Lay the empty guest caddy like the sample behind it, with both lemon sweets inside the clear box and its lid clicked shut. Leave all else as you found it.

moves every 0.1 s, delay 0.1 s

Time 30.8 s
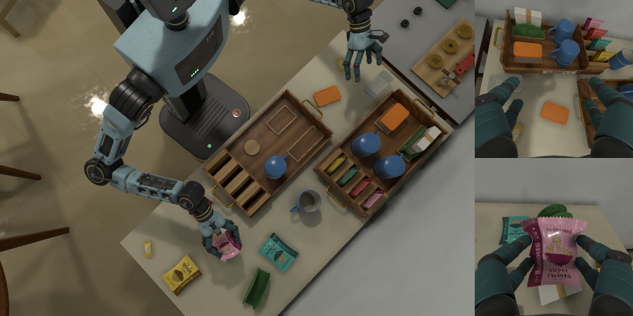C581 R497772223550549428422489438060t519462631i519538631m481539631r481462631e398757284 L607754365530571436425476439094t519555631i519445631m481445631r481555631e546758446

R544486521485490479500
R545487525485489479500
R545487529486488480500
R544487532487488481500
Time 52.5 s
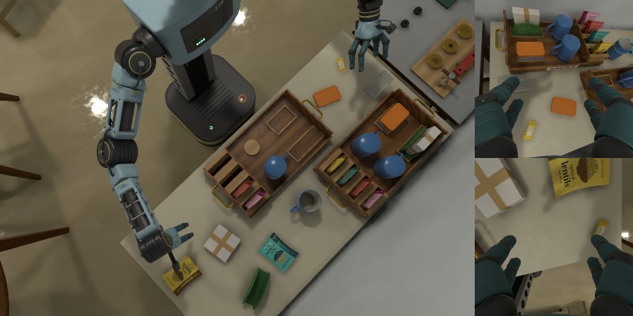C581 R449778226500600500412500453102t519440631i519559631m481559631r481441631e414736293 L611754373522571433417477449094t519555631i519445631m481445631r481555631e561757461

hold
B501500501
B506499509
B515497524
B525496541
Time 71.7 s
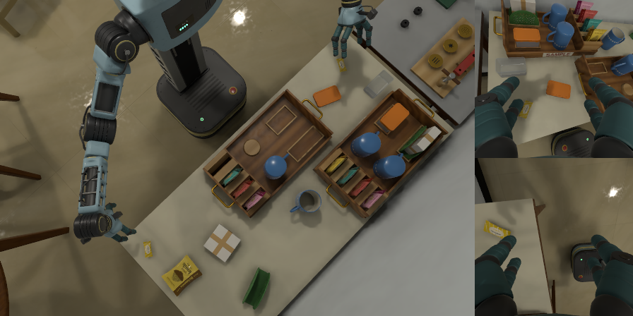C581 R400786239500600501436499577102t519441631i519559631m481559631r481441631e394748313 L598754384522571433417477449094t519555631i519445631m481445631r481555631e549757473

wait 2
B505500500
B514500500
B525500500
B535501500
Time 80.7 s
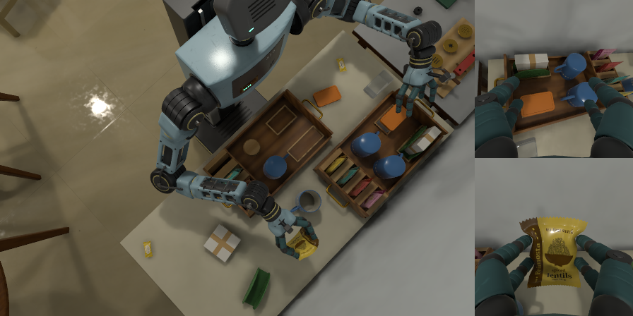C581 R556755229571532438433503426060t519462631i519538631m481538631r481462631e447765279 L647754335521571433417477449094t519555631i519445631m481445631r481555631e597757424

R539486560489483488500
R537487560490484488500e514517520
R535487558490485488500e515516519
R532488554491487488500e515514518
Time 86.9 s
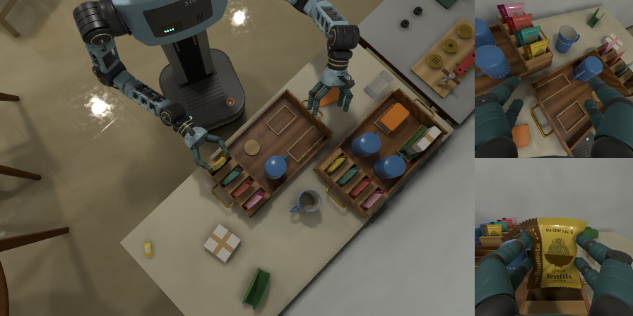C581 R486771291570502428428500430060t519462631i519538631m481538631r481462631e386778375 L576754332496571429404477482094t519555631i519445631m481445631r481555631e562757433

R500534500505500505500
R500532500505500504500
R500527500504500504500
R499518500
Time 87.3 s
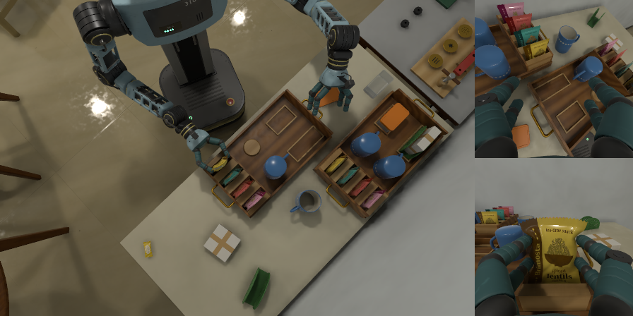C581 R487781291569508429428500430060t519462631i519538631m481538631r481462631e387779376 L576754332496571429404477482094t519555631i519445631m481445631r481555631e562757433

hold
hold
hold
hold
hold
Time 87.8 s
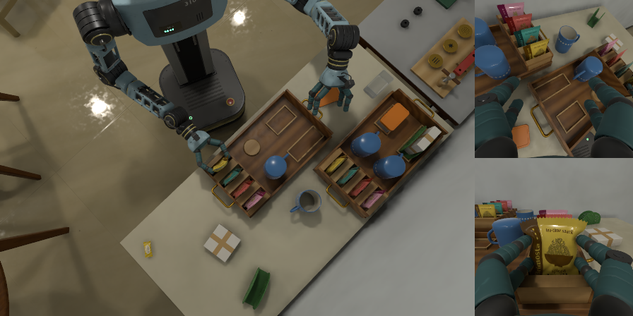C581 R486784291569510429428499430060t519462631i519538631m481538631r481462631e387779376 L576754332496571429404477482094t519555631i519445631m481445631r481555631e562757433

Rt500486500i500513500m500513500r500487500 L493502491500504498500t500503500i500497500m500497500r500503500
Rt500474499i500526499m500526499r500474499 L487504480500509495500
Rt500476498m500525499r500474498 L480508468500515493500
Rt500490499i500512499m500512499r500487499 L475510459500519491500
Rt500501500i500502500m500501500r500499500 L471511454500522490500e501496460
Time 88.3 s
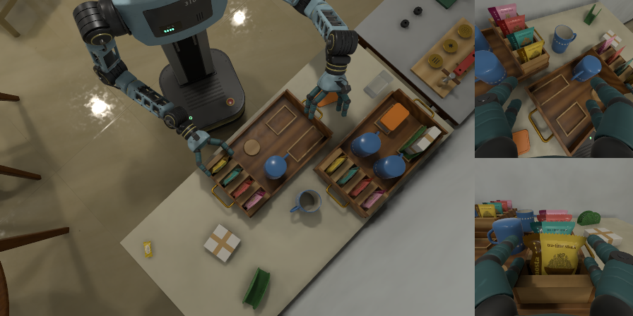C581 R486783291569510429428499430106t519438631i519560631m481561631r481439631e387779376 L573756326492571430402481492100t519558631i519442631m481442631r481558631e563756427

R498498501i500498500 L469512451499523489500e497497455
R493492507 L470511452499523489500e494497454
R487484513 L471510454499522490500
R478475517501501500500 L474509460499520491500
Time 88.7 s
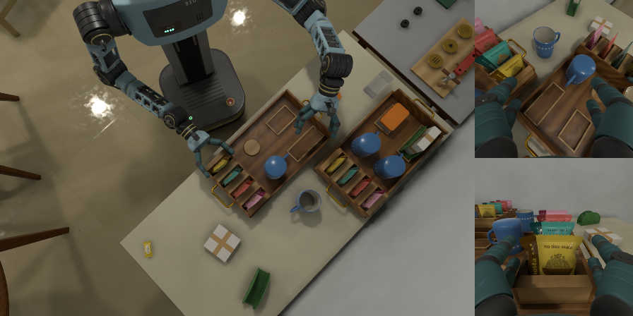C581 R485782292569511428428499430102t519441631i519559631m481560631r481440631e385778377 L563760309483573434402493518100t519558631i519442631m481442631r481558631e563755413

R469468515502503501500 L477507466499517492500
R459468501504507502500e466488495 L484505477
R452471484506512503500e470487486
R449476467508515504500e476487477
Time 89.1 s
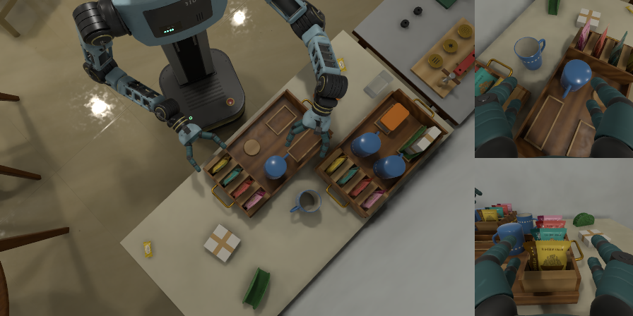C581 R476774294566514426425500433102t519441631i519559631m481560631r481440631e375775376 L558762301478574436405499532100t519558631i519442631m481442631r481558631e561753405

R448480458510517505500e482488471 L499500499500501499500
R447481454512518506500e486487467
R445481455515518507500e487486465
R442480458517518507500e487482462 L499499501
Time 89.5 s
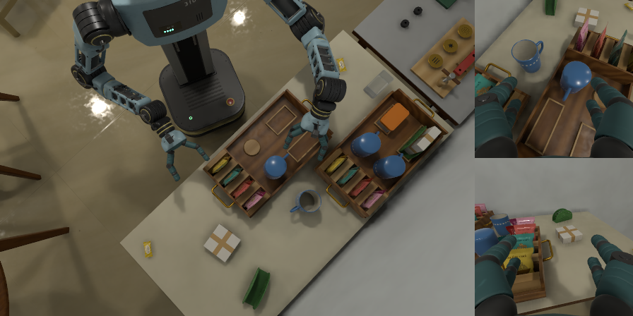C581 R458767279549527417414502449102t519441631i519559631m481560631r481440631e369771367 L558762300478574437406500533100t519558631i519442631m481442631r481558631e561753404

R441479461519516507500e486478461
R441478466520513508500e483474461
R442477471521509509500e482470462
R445476481521505509500e480467467
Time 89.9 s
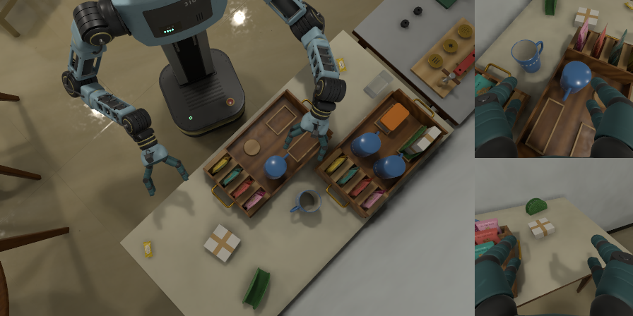C581 R442763269536545418408504462102t519441631i519559631m481560631r481440631e364763355 L558762300478574437406500533100t519558631i519442631m481442631r481558631e561753404

R451475492521501509500
R460477504519498509500
R469480512516496509500
R481486513511496507500
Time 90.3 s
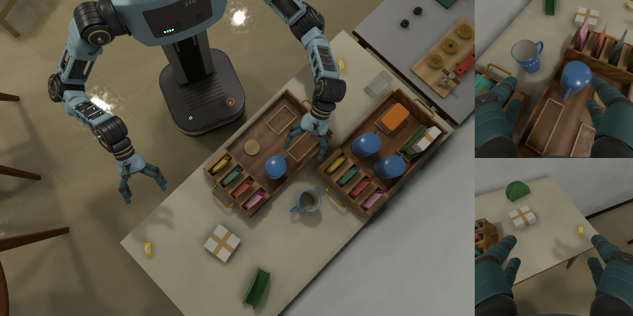C581 R427756266529564429407502464102t519441631i519559631m481560631r481440631e358754348 L557762300478574437406500533100t519558631i519442631m481442631r481558631e561753404

R490492509
hold
hold
hold
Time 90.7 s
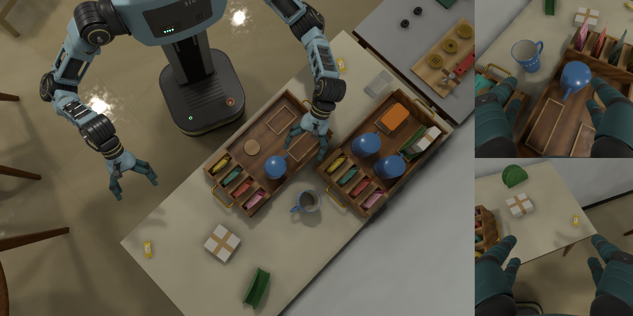C581 R424754268528571435408500461102t519441631i519559631m481560631r481440631e357751347 L557762300478574437406500533100t519558631i519442631m481442631r481558631e561753404

hold
hold
hold
R501499502
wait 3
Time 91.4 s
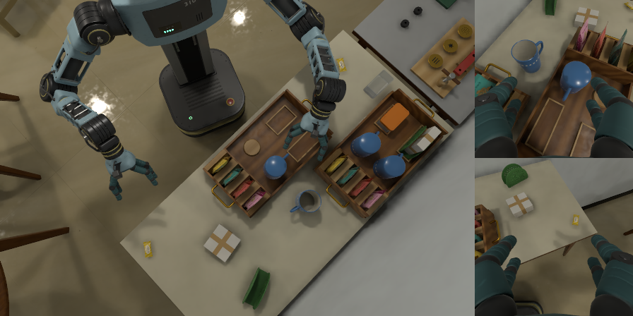C581 R424754268527571435408500461102t519441631i519559631m481560631r481440631e357751347 L557762300478574437406500533100t519558631i519442631m481442631r481558631e561753404

hold
B503500500
B512499500
B525498499
B537496499
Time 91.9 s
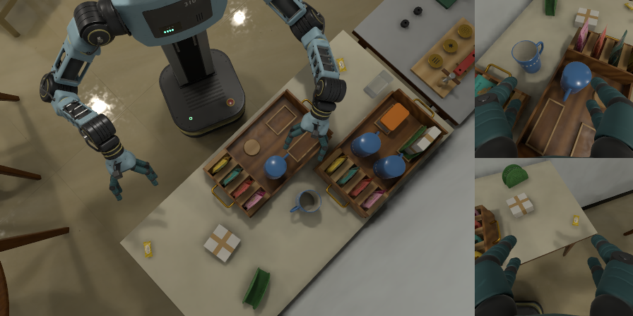C581 R425753267528571435408500461102t519441631i519559631m481560631r481440631e359751342 L558762298478574436406500533100t519558631i519442631m481442631r481558631e562753400

R501503496 B546496498
B551495499
B552495498
B548495499
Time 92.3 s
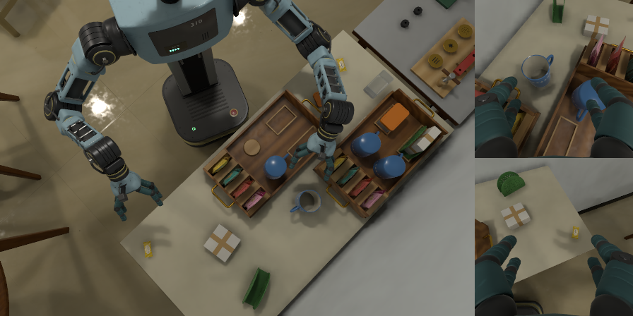C581 R430754247527571435408500462102t519441631i519559631m481560631r481440631e364751323 L564763278478574437406500533100t519558631i519442631m481442631r481558631e568753380

B541496499
B531497499
B519499499
hold
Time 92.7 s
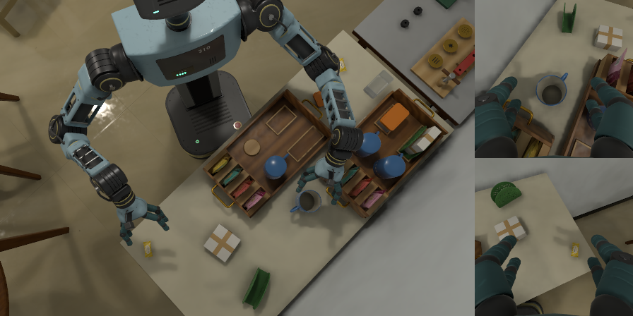C581 R435754231527571435407500462102t519441631i519559631m481560631r481440631e368751311 L568763262478574437406500534100t519558631i519442631m481442631r481558631e573753367

hold
hold
hold
hold
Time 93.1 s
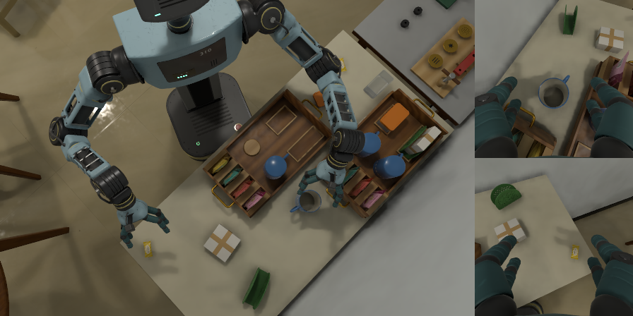C581 R434753233527571435407500462102t519441631i519559631m481560631r481440631e368751311 L568762263478574437406500534100t519558631i519442631m481442631r481558631e573753367

hold
hold
hold
hold
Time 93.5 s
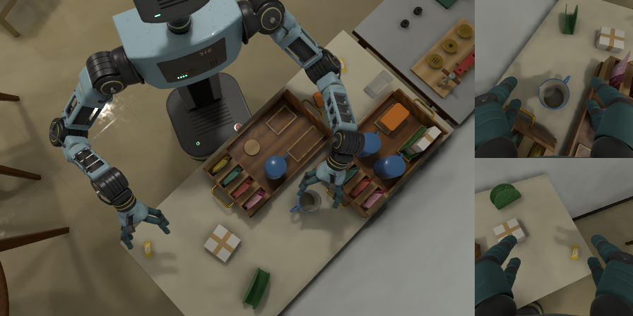C581 R435754232527571435407500462102t519441631i519559631m481560631r481440631e368751311 L568762262478574437406500534100t519558631i519442631m481442631r481558631e573753367

hold
hold
L499511499
L499522498
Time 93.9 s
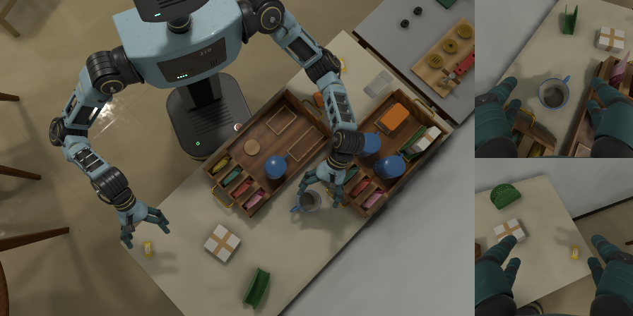C581 R435754232527571435407500462102t519441631i519559631m481560631r481440631e368751311 L568762262478574437406500534100t519558631i519442631m481442631r481558631e572753367

L498535496
L498543495
L497546494
L497545494
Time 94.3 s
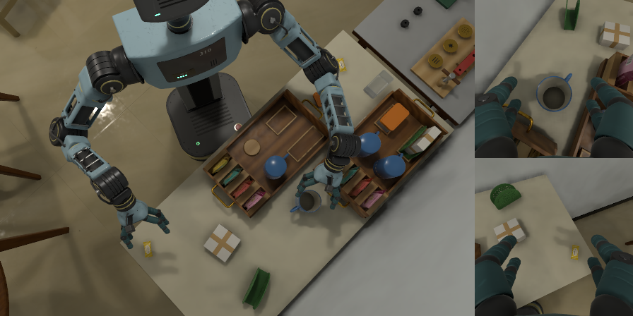C581 R435754232527571435407500462102t519441631i519559631m481560631r481440631e368751311 L568775261477574437406500534100t519558631i519442631m481442631r481558631e570756368

L497540495e488512500
L498535496
L498529497
L498523498
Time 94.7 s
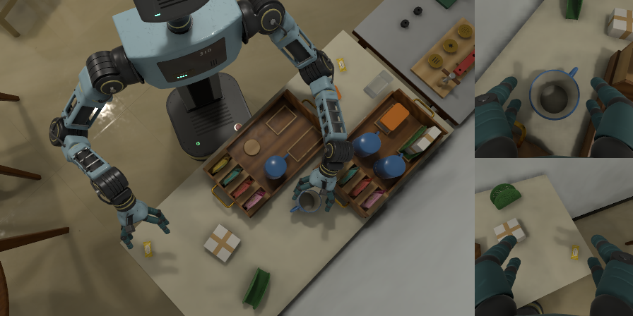C581 R435754232527571435407500462102t519441631i519559631m481560631r481440631e368751311 L567785259477574437406500534100t519558631i519442631m481442631r481558631e567759368

L499515499
hold
hold
hold
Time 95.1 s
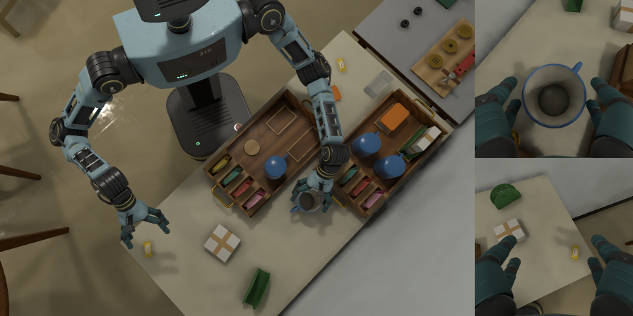C581 R435754232527571435407500462102t519441631i519559631m481560631r481440631e368751311 L567790258477574437406500534100t519558631i519442631m481442631r481558631e566760368

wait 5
L500498501
hold
hold
hold
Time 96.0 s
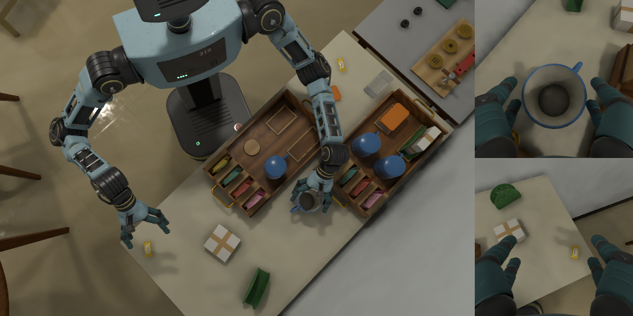C581 R435754232527571435407500462102t519441631i519559631m481560631r481440631e368751311 L567790258478574437406500534100t519558631i519442631m481442631r481558631e566760368

hold
Rt500501500i500499500m500499500r500501500 Lt500488500i500512500m500511500r500489500
L500500501
Rm500499500r500501500 Lt500489500i500511500m500511500r500489500
Lt500489500i500511500m500511500r500489500
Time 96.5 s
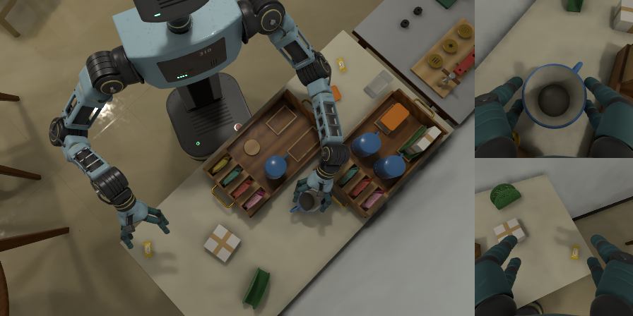C581 R435754232527571435407500462100t519442631i519558631m481559631r481441631e368751311 L567790258478574437406500534079t519547631i519452631m481452631r481548631e566760368

Lt500489500i500511500m500511500r500489500
Lt499500500i500501500m500500499r500500499
Lt500497500i500507500m500507500r500494500
Lt500491499i500516499m500515499r500486499
Lt500486498i500521498m500521498r500480498
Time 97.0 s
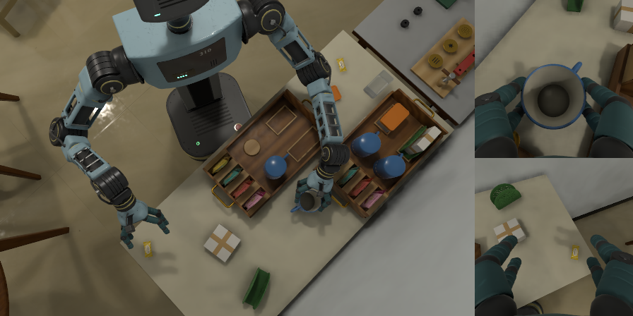C581 R435754232527571435407500462100t519442631i519558631m481558631r481442631e368751311 L567790258478574437406500534068t519542631i519458631m481457631r481542631e566760368

Lt500487499
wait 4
L500493501
L500482501
L500467501499500501500
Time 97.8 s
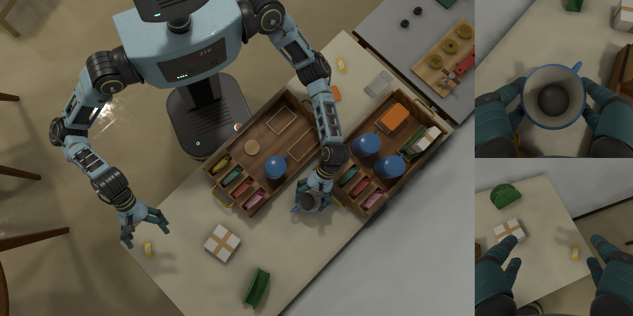C581 R435754232527571435407500462100t519442631i519558631m481558631r481442631e368751311 L567789258478574437406500534067t519541631i519458631m481458631r481541631e567760368

L499454502499500502500
L496448504497500506500e506492496
L492451506494499512500
R505499503501497498500 L488461508491499518500
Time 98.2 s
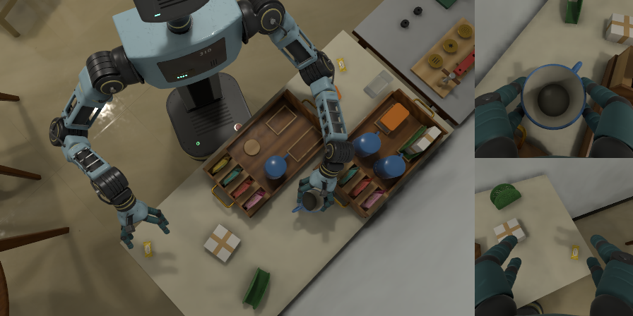C581 R435754232527571435407500462100t519442631i519558631m481558631r481442631e368751311 L566777258475573436406498533067t519541631i519458631m481458631r481541631e569757367

R515498507504493494500 L486474509490498522500
R525497510507489489500 L485484509490498524500
R533497513509485486500 L485490509491497525500
R536497513510484484500 L485493509491497525500
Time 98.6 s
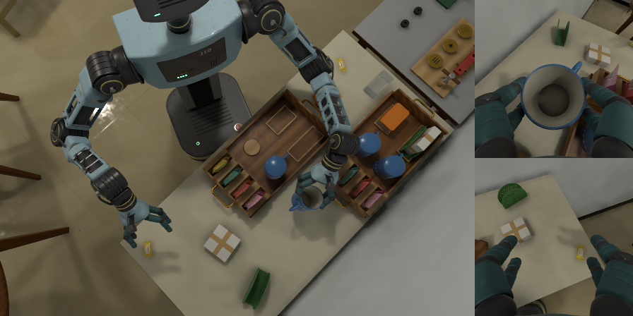C581 R439754234536572440411508456100t519442631i519558631m481558631r481442631e370753310 L561768261462558428408480533067t519541631i519458631m481458631r481541631e567761372

R538497514510483482500 L485494510492497525500e481520514
R539497515509484481500 L485494510492496525500
R539497515509484480500 L485494509493496525500
R540497515509485479500 L484494509494495526500
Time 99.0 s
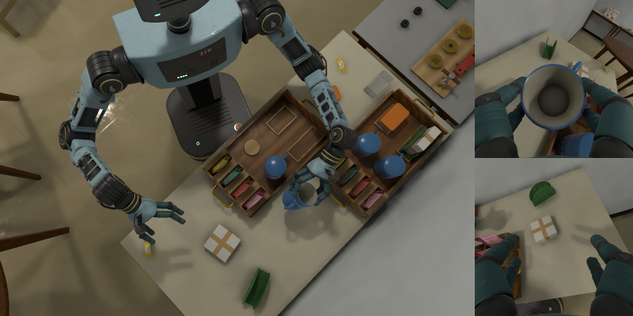C581 R451753238558569456423529443100t519442631i519558631m481558631r481442631e375757309 L557765263452540422414459532067t519541631i519458631m481458631r481541631e561767376

R540497515509486478500 L485494509495495526500
R541498515509487478500 L485495509496495526500
R541498516508489478500 L485494509496495526500
R542498516508490477500 L484494509497494526500
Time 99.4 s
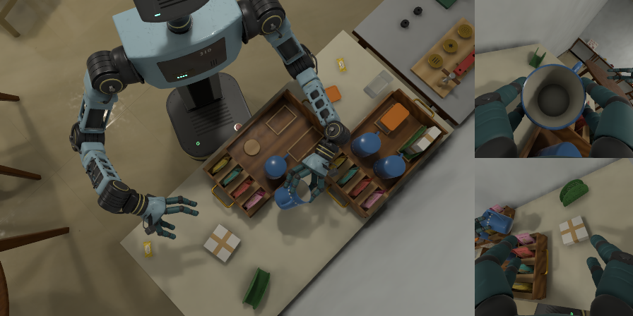C581 R466752244579555475443553437100t519442631i519558631m481558631r481442631e382762309 L551763265448519417429437530067t519541631i519458631m481458631r481541631e554772380

R542498516508491477500 L484494509498494526500
R543498517509491476500 L484494509498494525500e468514510
R544498517509492476500 L484494508499494525500
R545498517509494476500 L484495508499494526500
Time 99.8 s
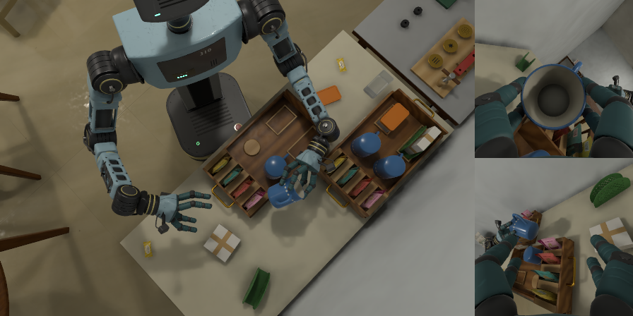C581 R478751249591539486462568438100t519442631i519558631m481558631r481442631e391768312 L547761267450505414444422528067t519541631i519458631m481458631r481541631e545777384

R545498517510495476500 L485494508500494526500
R546499518510496476500 L484494509500494526500
R546499518511497476500 L484494509501494526500
R544499517511499478500 L484494509502493526500
